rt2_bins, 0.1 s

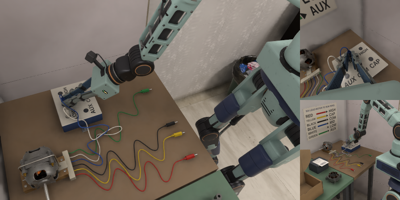R 716 -130 68, 78 -13 -62, -17 -98 -2, 12. Base. Camera 641 377 705, -22 -57 -79, -96 25 10

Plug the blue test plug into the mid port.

0 128 128 128 128 128 128 255 128 128 128
